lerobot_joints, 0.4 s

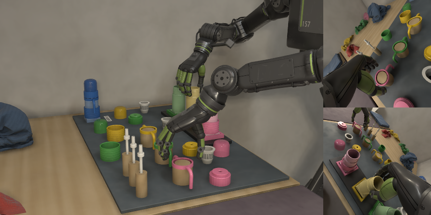R joints -7 65 -8 131 50 -59 17, 370 -277 145, 0 -1 -100, 91 42 0, 40, tips 15 18 124, 21 73 125, 4 73 125, -12 66 122, -28 68 110. L joints 69 32 -91 81 -126 41 -147, 575 95 87, 0 -1 -100, -87 50 0, 68, tips 15 -6 125, 21 -89 125, 4 -88 125, -12 -89 122, -28 -91 108. Torso joints 458. Base. Camera 939 912 470, -34 -90 -28, -94 35 -1
{"right_j1.pos": -7.2, "right_j2.pos": 64.7, "right_j3.pos": -8.2, "right_j4.pos": 130.6, "right_j5.pos": 49.9, "right_j6.pos": -59.5, "right_j7.pos": 17.4, "right_grip.pos": 41, "right_thumb_x.pos": 15.0, "right_thumb_y.pos": 18.2, "right_thumb_z.pos": 124.4, "right_index_x.pos": 20.8, "right_index_y.pos": 72.9, "right_index_z.pos": 125.2, "right_middle_x.pos": 4.0, "right_middle_y.pos": 72.8, "right_middle_z.pos": 125.3, "right_ring_x.pos": -12.2, "right_ring_y.pos": 66.4, "right_ring_z.pos": 121.7, "right_little_x.pos": -27.7, "right_little_y.pos": 68.1, "right_little_z.pos": 109.5, "left_j1.pos": 68.8, "left_j2.pos": 32.1, "left_j3.pos": -91.4, "left_j4.pos": 81.3, "left_j5.pos": -125.8, "left_j6.pos": 41.3, "left_j7.pos": -147.2, "left_grip.pos": 71, "left_thumb_x.pos": 15.3, "left_thumb_y.pos": -5.7, "left_thumb_z.pos": 124.7, "left_index_x.pos": 21.0, "left_index_y.pos": -88.5, "left_index_z.pos": 125.3, "left_middle_x.pos": 4.1, "left_middle_y.pos": -88.3, "left_middle_z.pos": 125.3, "left_ring_x.pos": -12.4, "left_ring_y.pos": -89.0, "left_ring_z.pos": 121.6, "left_little_x.pos": -27.9, "left_little_y.pos": -91.2, "left_little_z.pos": 108.5, "t1.pos": 457.9, "forward.pos": 0.0, "left.pos": 0.0, "turn_left.pos": 0.0}

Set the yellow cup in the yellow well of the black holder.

{"right_j1.pos": -7.5, "right_j2.pos": 63.2, "right_j3.pos": -9.2, "right_j4.pos": 130.9, "right_j5.pos": 45.7, "right_j6.pos": -59.9, "right_j7.pos": 18.7, "right_grip.pos": 25, "right_thumb_x.pos": 16.2, "right_thumb_y.pos": 33.1, "right_thumb_z.pos": 121.5, "right_index_x.pos": 20.3, "right_index_y.pos": 64.2, "right_index_z.pos": 123.4, "right_middle_x.pos": 4.7, "right_middle_y.pos": 67.1, "right_middle_z.pos": 123.7, "right_ring_x.pos": -12.2, "right_ring_y.pos": 66.4, "right_ring_z.pos": 121.7, "right_little_x.pos": -27.6, "right_little_y.pos": 68.0, "right_little_z.pos": 109.5, "left_j1.pos": 68.8, "left_j2.pos": 32.2, "left_j3.pos": -91.4, "left_j4.pos": 81.4, "left_j5.pos": -125.9, "left_j6.pos": 41.3, "left_j7.pos": -147.1, "left_grip.pos": 71, "left_thumb_x.pos": 15.4, "left_thumb_y.pos": -5.5, "left_thumb_z.pos": 124.7, "left_index_x.pos": 20.9, "left_index_y.pos": -87.9, "left_index_z.pos": 124.9, "left_middle_x.pos": 4.1, "left_middle_y.pos": -88.0, "left_middle_z.pos": 125.3, "left_ring_x.pos": -12.5, "left_ring_y.pos": -89.7, "left_ring_z.pos": 121.6, "left_little_x.pos": -27.9, "left_little_y.pos": -91.0, "left_little_z.pos": 108.5, "t1.pos": 457.9, "forward.pos": 0.0, "left.pos": -0.2, "turn_left.pos": 0.0}
